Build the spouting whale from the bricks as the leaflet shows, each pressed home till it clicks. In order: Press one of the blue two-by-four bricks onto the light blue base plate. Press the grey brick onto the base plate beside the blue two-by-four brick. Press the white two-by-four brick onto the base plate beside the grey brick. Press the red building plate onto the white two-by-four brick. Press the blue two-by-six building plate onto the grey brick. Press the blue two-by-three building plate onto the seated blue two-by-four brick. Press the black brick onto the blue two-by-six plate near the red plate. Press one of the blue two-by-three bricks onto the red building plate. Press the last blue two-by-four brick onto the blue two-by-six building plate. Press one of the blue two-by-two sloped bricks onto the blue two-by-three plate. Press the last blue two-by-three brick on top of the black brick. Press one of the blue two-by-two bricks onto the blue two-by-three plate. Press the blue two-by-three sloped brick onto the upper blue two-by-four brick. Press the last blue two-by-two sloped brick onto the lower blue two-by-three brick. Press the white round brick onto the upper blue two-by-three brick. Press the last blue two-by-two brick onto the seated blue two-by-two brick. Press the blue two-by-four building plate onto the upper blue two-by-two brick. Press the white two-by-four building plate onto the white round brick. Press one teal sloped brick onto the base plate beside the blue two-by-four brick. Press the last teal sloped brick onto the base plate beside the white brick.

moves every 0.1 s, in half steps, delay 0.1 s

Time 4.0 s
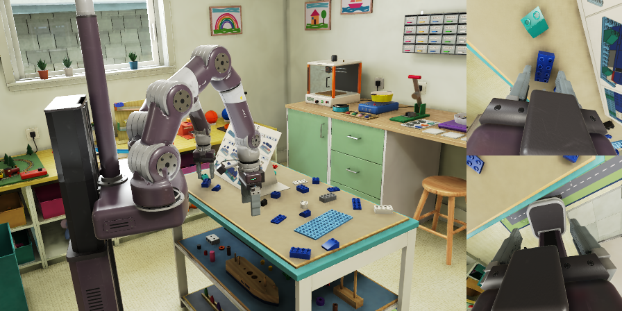C518 R509642557501600501525500403094e488524534 L460674702500600500599500483049e449562660

L502532499
L502520499
hold
hold
L502500499501500502460
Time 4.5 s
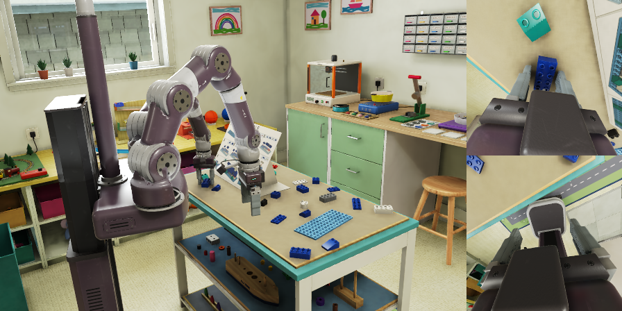C518 R509642557501600501525500403094e488524534 L460678702500600500599500484049e449566661

L502500499501500502460
L504500499500500500460
L502502499500500500490
L502502499500500500490
L499492496500500500490
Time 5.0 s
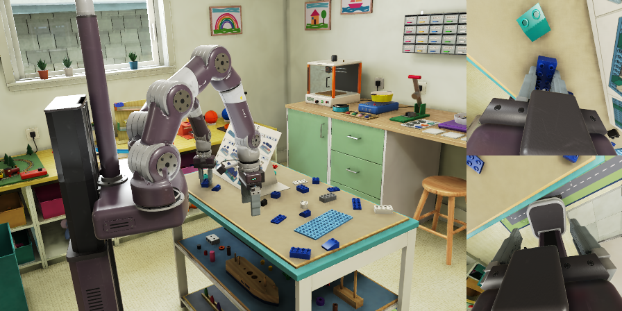C518 R509642557501600501525500403094e488524534 L460678702500600500599500484030e449566661

L496476493
L481466476500494500500
L461462455500486500500
L442468437500478500500
L433478427498472501500
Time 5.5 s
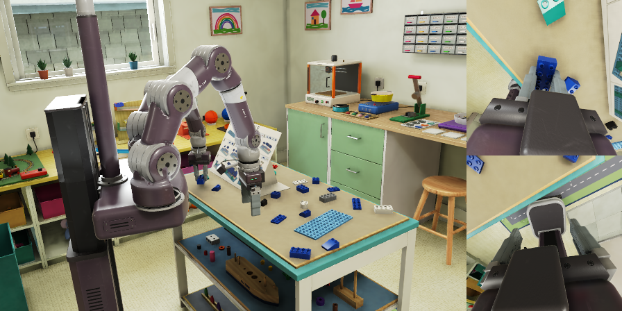C518 R509643557501600501525500403094e488524534 L452670693500600501600500493030e444553658

L429488422498470501500
L427490422498470501500
L427492422498472501500
L429492422498472501500
L443494435499478502500
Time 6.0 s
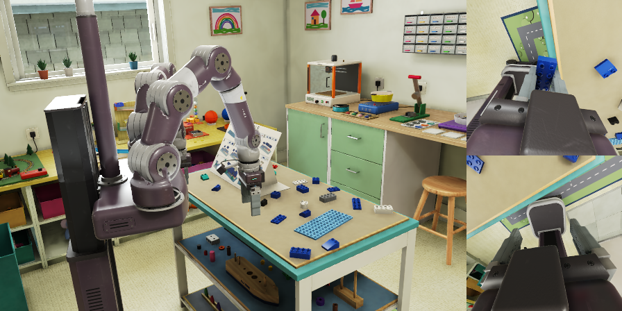C518 R509643557501600501525500403094e488524534 L432666673501600501598499519030e432542652

L458496453499488502500
L478498473499494502500
L493498489
hold
L502502499
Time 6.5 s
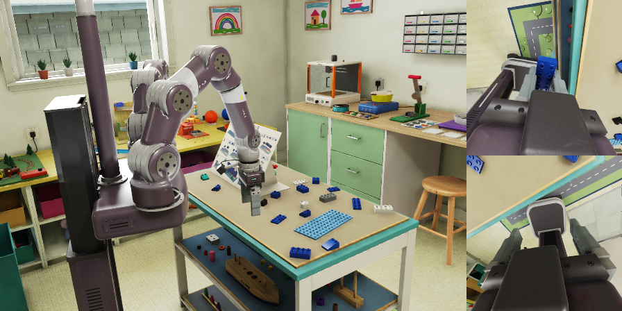C518 R509643557501600501525500403094e488524534 L426665666500600500597500525030e428540650

hold
hold
hold
L506502498
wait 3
B499500496
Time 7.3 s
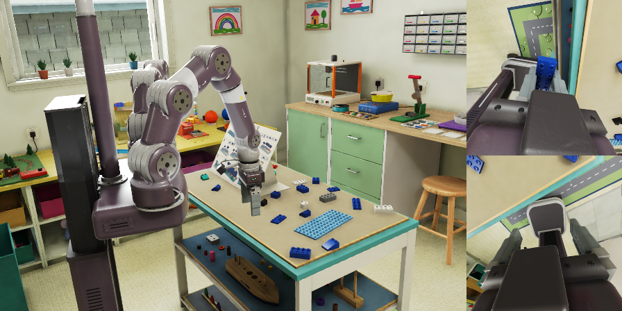C518 R509643557501600501525500403094e488524534 L427666666500600500597500525030e428541650

B498499487
B496497474
R503502497 B494495461
B492494449
B490494440
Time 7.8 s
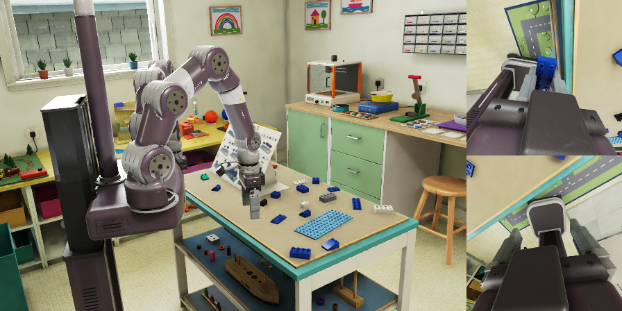C518 R509643547501600500516500401094e485524525 L437666664500600500599500516030e439540647

B489493432
B488493427
B487493424
B487492423
B488492425
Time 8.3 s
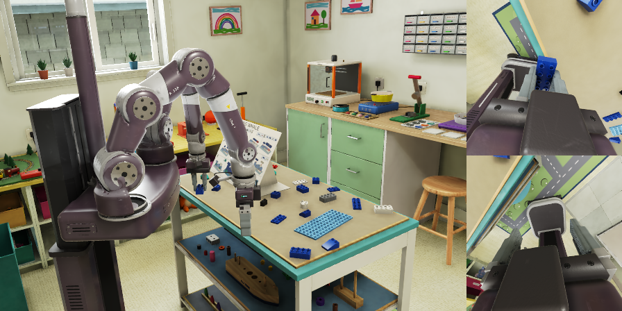C518 R503643520501600500490500401094e473524504 L463666651500600500600500490030e462541634

L501500498 B489493430
B490494437
B491494446
B493495456
B495497468
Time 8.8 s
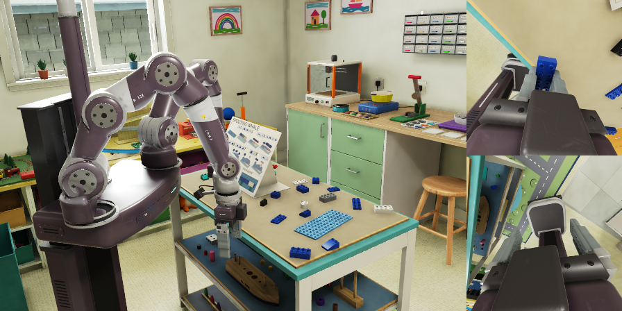C518 R490643495501600501466501406094e459524490 L485665632500600500594500466030e476541620

B497499481
hold
hold
hold
hold
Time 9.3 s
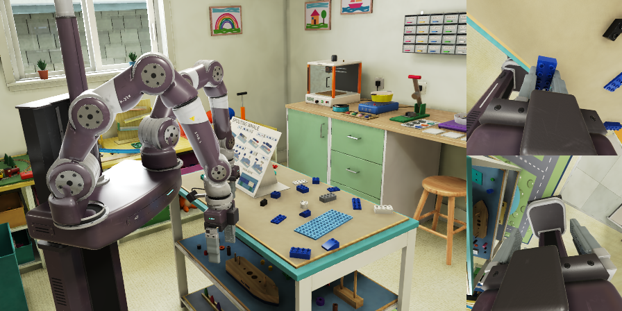C518 R488643493501600500463501407094e457524489 L487665630500600500593500463030e478541618

hold
hold
hold
B502502495
B506507484
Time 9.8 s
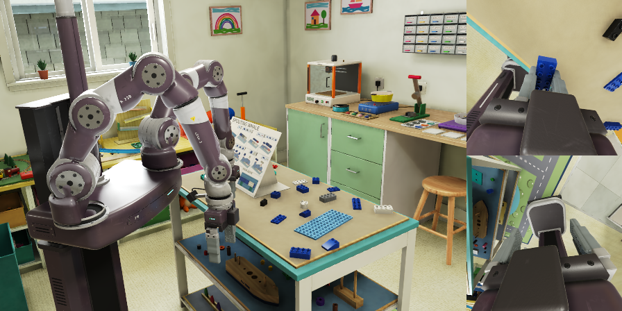C518 R488643493501600500462501407094e457524489 L488665629500600500593500462030e479541617

B511513471
B516518458
B520522447
B524526438
B527529431
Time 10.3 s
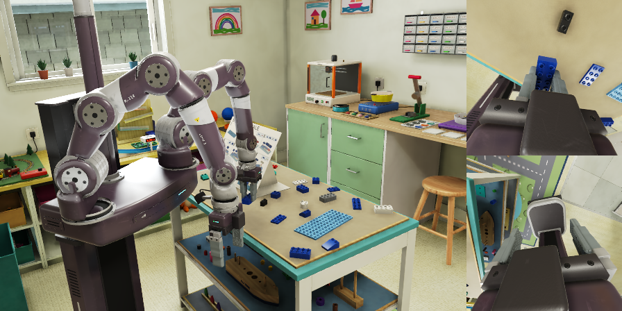C518 R494643486501600500447501415094e462524487 L516665621500600500585500447030e505541610

B529530426
B530531423
B529531424
B528530426
B527528431
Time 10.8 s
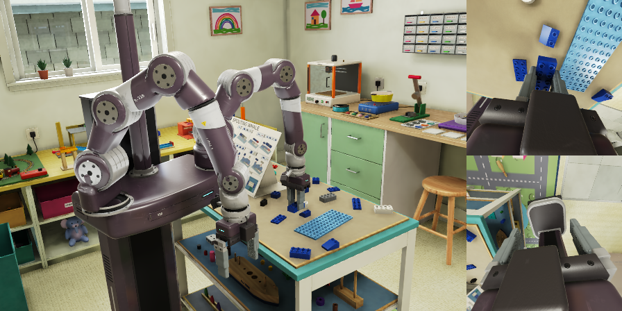C518 R499643472501600500426501433094e469524482 L558665595500600500567500426030e545541588

B524526439
B520522449
B515517460
B510512472
B505507486
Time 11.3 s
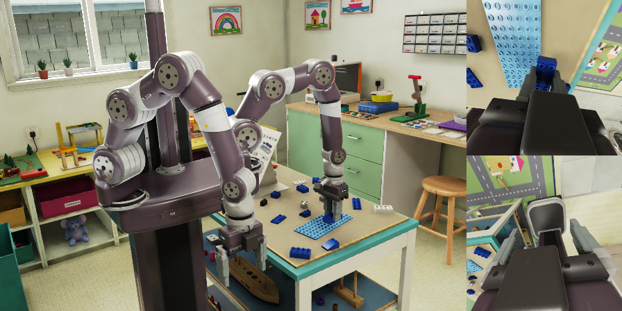C518 R501642463501600500415501447094e472524477 L580665574500600500553500415030e566541569

hold
hold
hold
hold
hold
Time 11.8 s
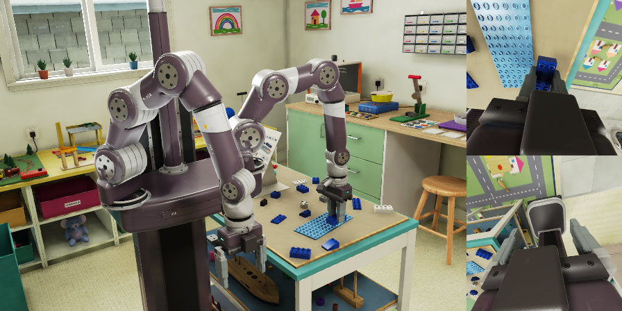C518 R501643462501600500415501448094e473524477 L581665573500600500553500415030e566540568

hold
hold
L484506509500498500500
L463510518500492500500
L436516530500480500500
L419524538500472500500
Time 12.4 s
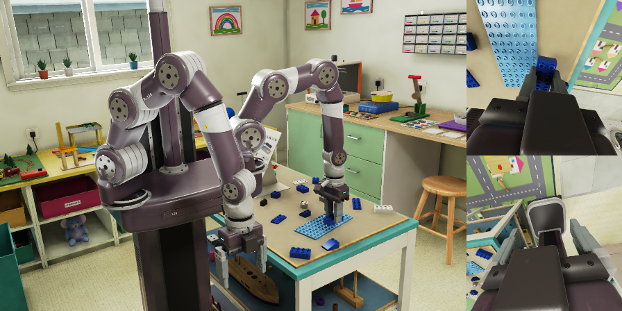C518 R501643462501600500415501448094e473524477 L576666575500600500556500417030e564541572

L432528531500478500500
L458528520
L482520509501496502500
L495510503
hold
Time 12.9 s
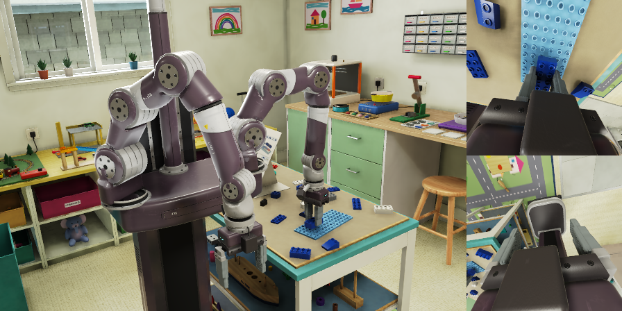C518 R501643462501600500415501448094e473524477 L563672581500600500567500426030e562545580

hold
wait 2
L503502503
L503504505
hold
hold
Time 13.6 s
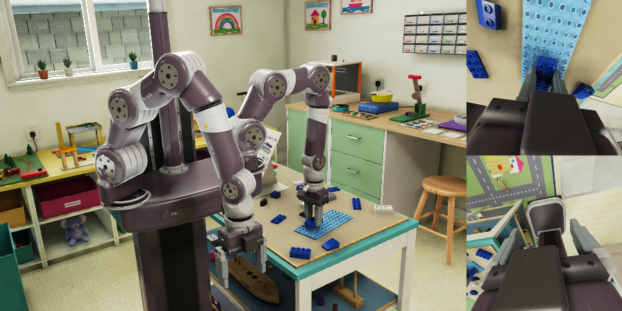C518 R501643462501600500415501448094e473524477 L563672581500600500567500426030e562545580

hold
L499510498
L498518499
L498520499
L500514500
L502510501
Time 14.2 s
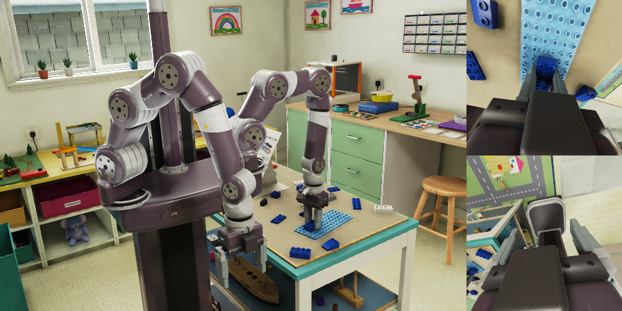C518 R501643462501600500415501448094e473524477 L563675581500600500567500426030e563548580

hold
hold
L502506499
L502512499
L500518500
L501526502
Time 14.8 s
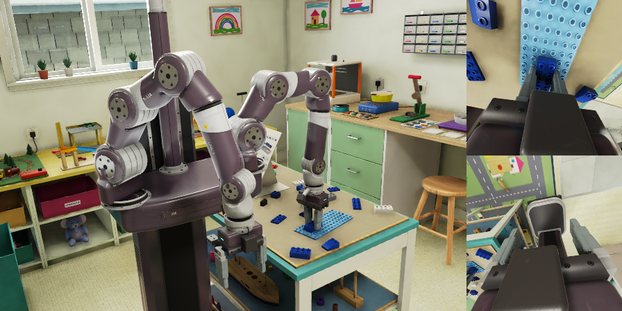C518 R501642462501600500415501448094e473524477 L563675581500600500567500426030e563549580

L501532502499500502500
L500528500
L500528500
hold
hold
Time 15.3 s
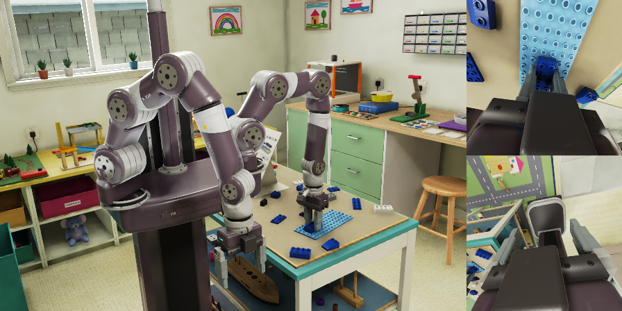C518 R501643462501600500415501448094e473524477 L563676581500600500567500426030e564549581

L500516500
L500504500
L501502502
L501502502498500501513
hold
L500502500
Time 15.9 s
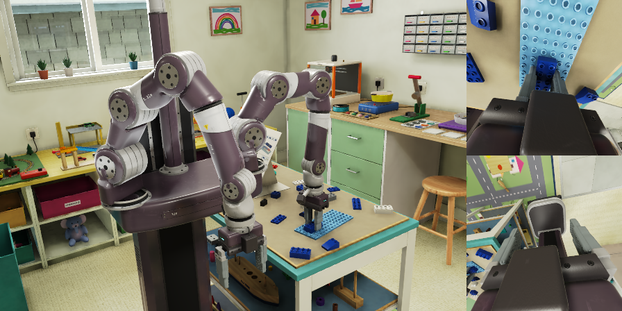C518 R501642462501600500415501447094e473524477 L563676581500600500567500426043e563549581

hold
L500498500
L501484502
L503466503
L507446511502502499500
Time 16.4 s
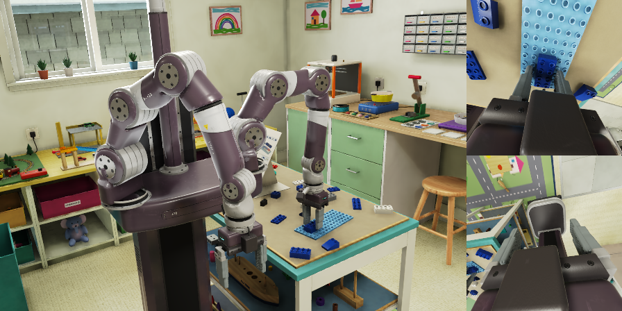C518 R501642462501600500415501448094e473524477 L563672581500600500567500426043e562545580

L508434521502506499500
L516440537500506500500
L525458553498508501506
L534480574498508501500
L538498587501508502500
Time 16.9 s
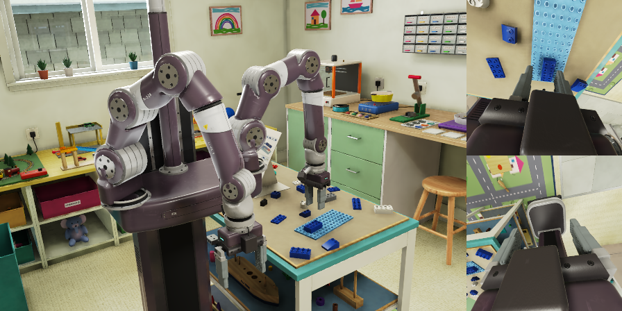C518 R501643462501600500415501447094e473524477 L568658592501600499562499422049e554533583

L541512597501510502500
L544518602500510500500
L546520602502510499500
L546520602502510501500
L546520602502510501500
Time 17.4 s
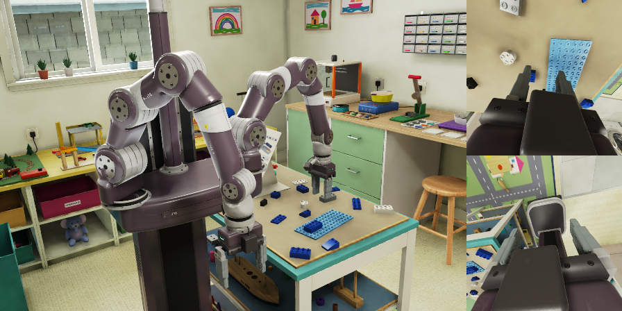C518 R501642462501600500415501448094e473524477 L579661618500600499555499416049e555543596

L545522604502510499500
L544526600502510499500
L542532592502508499500
L530536566
L519534538501502498500
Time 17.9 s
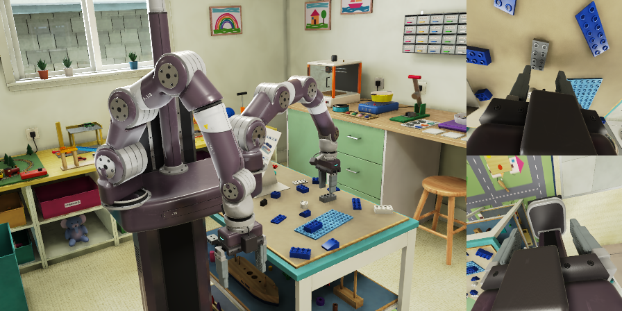C518 R501642462501600500415501448094e473524477 L589669643499600499548499412049e558560607

L509522516
hold
L502506501
hold
hold
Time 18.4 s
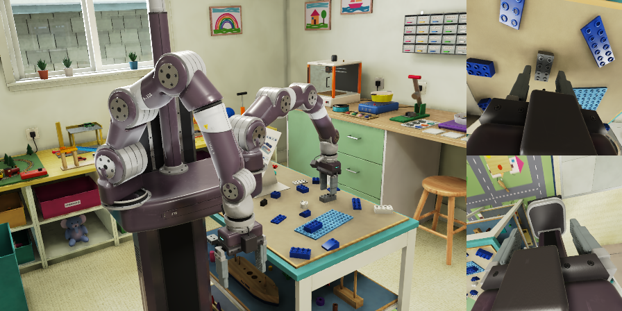C518 R501643462501600500415501448094e473524477 L589670644500600499548499412049e558564608

L501510502
L501518502
L501530502502500501500
L501536502
L500534500
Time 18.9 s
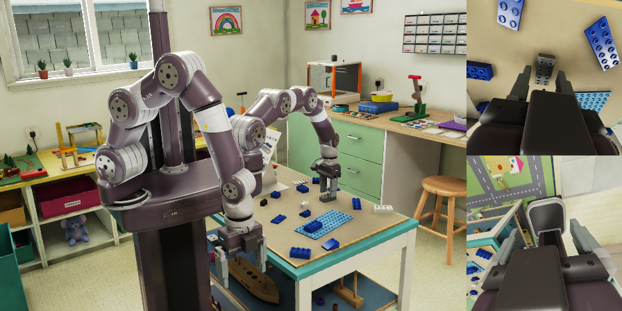C518 R501643462501600500415501448094e473524477 L589675645500600500548500412049e558568608

L501522502
L500512500
hold
hold
L502504501500500500460
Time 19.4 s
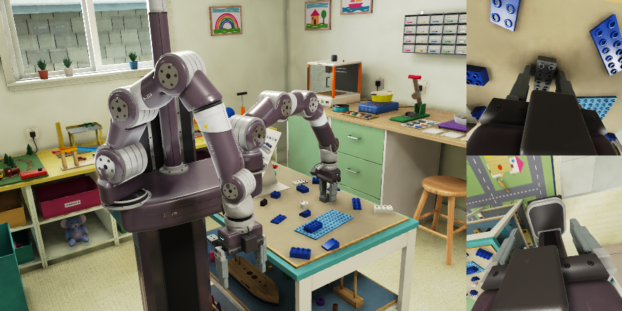C518 R501643462501600500415501448094e473524477 L589678645500600501548501412049e559570609

L502504501500500500460
L502504501500500500469
hold
L500502500
L499490496
L497476488500498500500
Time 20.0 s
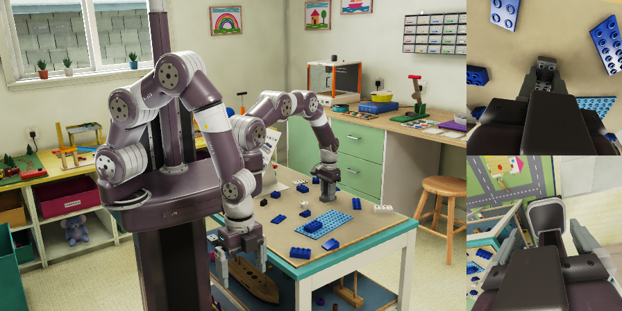C518 R501643462501600500415501448094e473524477 L589677644500600501548501412030e558569608

L493468467500496500500
L486472442498494501500
L481480420499490502500
L477490409499488502500
L476496403498486501500
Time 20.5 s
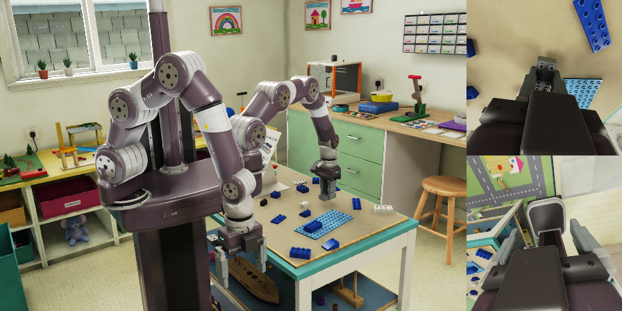C518 R501643462501600500415501448094e473524477 L585670628500600501554501416030e559554601

L475498401498486501500
L475500401498486501500
L476502403498488501500
L476508405498488501500
L478514411498488501500
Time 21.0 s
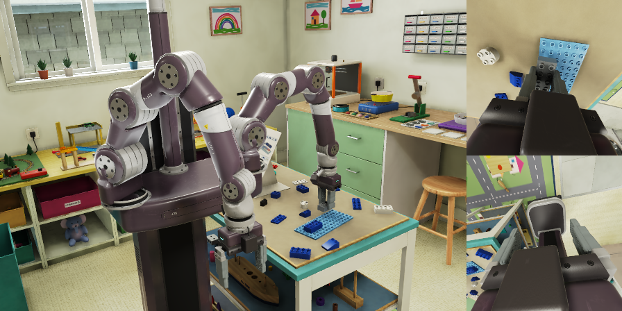C518 R501643462501600500415501448094e473524477 L578669602500600501564501423030e561546588

L485520436
L491524465
L496518486
hold
hold
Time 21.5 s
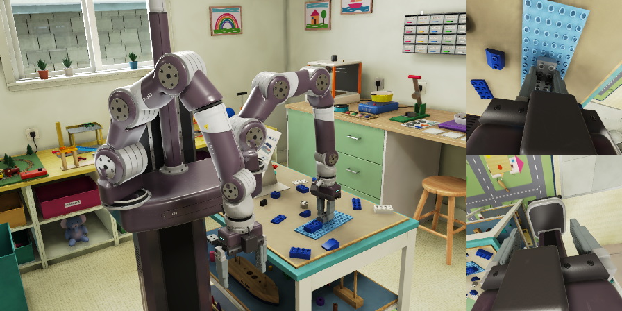C518 R501643462501600500415501447094e473524477 L576673592500600501566501425030e563548584

hold
L498510499498498501500
L495514495
L495516495
L498514499
